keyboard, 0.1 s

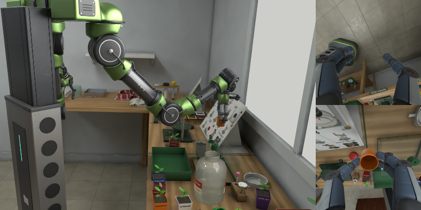R 340 442 1362, 1 100 0, 1 0 -100, 35, tips 0 -26 145, 12 25 147, -12 26 147. L -575 467 1762, 0 100 0, 52 0 85, 71, tips 0 45 146, 12 -44 147, -12 -44 147. Base. Camera 1451, 1 27 96, 100 -3 0

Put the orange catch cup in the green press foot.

R> a16 r7 w15 e1 x15
